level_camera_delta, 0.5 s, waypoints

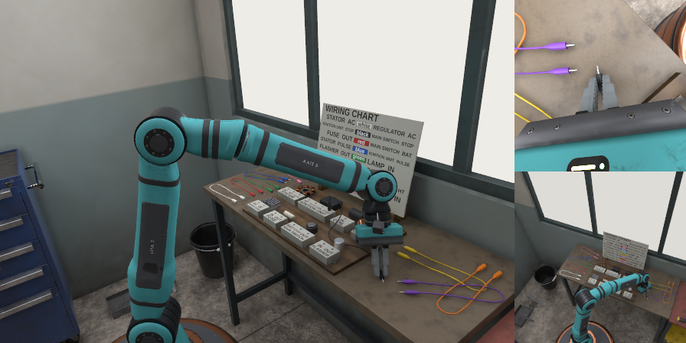R 263 641 779, -2 94 -35, -100 0 5, 9. Base. Camera 658, -4 39 92, 100 10 0

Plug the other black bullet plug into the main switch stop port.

R500473505500500500491
